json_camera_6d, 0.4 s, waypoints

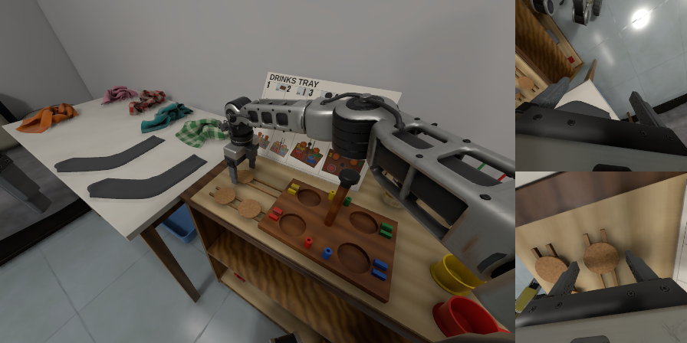R -46 3 609, 0 76 66, 56 -54 62, 84. L -359 52 242, 0 75 66, -98 15 -17, 110. Base. Head -13 41. Camera 442, 0 -75 -66
{"right": {"position": [-0.046, 0.003, 0.609], "rotation": [-0.827, -0.368, 0.424, 0.562, -0.542, 0.625], "gripper": 0.084}, "left": {"position": [-0.359, 0.052, 0.242], "rotation": [0.220, 0.644, -0.732, -0.975, 0.146, -0.165], "gripper": 0.110}, "base": [0.000, 0.000, 0.000], "head": [-0.221, 0.721]}

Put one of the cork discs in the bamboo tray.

{"right": {"position": [-0.046, 0.008, 0.613], "rotation": [-0.828, -0.368, 0.422, 0.560, -0.544, 0.625], "gripper": 0.084}, "left": {"position": [-0.359, 0.052, 0.242], "rotation": [0.220, 0.645, -0.732, -0.975, 0.146, -0.165], "gripper": 0.110}, "base": [0.000, 0.000, 0.000], "head": [-0.221, 0.720]}
